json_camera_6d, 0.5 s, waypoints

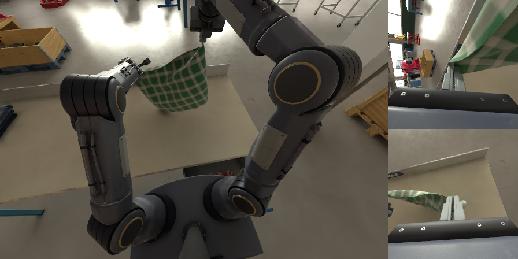R 35 -365 517, -7 -8 99, 100 -3 7, 4. L -349 -319 714, -42 -35 84, 37 78 51, 2. Base. Head -12 57. Camera 1569, 0 -54 -84
{"right": {"position": [0.035, -0.365, 0.517], "rotation": [-0.022, -0.996, -0.081, 0.997, -0.027, 0.065], "gripper": 0.004}, "left": {"position": [-0.349, -0.319, 0.714], "rotation": [0.830, -0.523, 0.193, 0.369, 0.775, 0.513], "gripper": 0.002}, "base": [0.000, 0.000, 0.000], "head": [-0.202, 1.002]}

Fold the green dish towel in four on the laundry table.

{"right": {"position": [0.049, -0.365, 0.554], "rotation": [0.339, -0.941, -0.025, 0.939, 0.336, 0.079], "gripper": 0.006}, "left": {"position": [-0.360, -0.320, 0.687], "rotation": [0.837, -0.463, 0.292, 0.336, 0.855, 0.395], "gripper": 0.000}, "base": [0.000, 0.000, 0.000], "head": [-0.202, 1.002]}
